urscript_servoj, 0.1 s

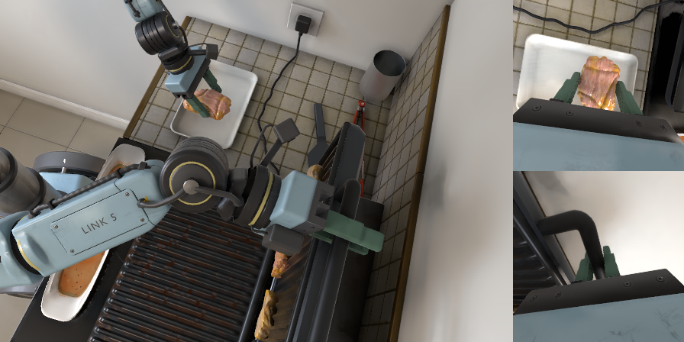R joints 82 17 -53 48 6 -48 -39, 803 -276 441, 94 -25 -21, 20 -6 98, 18. L joints 88 28 -123 84 58 -35 63, 579 144 63, 50 -17 -85, -31 -95 1, 65. Torso joints 450. Camera 646 -389 883, 6 40 -92, 100 4 8
servoj([1.4243, 0.2985, -0.9272, 0.8331, 0.1118, -0.8459, -0.6740]) # right
rq_move(212) # right
servoj([1.5373, 0.4883, -2.1511, 1.4736, 1.0049, -0.6074, 1.1071]) # left
rq_move(105) # left
set_torso([0.450])

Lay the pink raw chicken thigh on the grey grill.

servoj([1.4272, 0.2855, -0.9278, 0.7961, 0.1090, -0.8222, -0.6742]) # right
rq_move(252) # right
servoj([1.6429, 0.4872, -2.1690, 1.5236, 1.1664, -0.5936, 0.9483]) # left
rq_move(107) # left
set_torso([0.453])
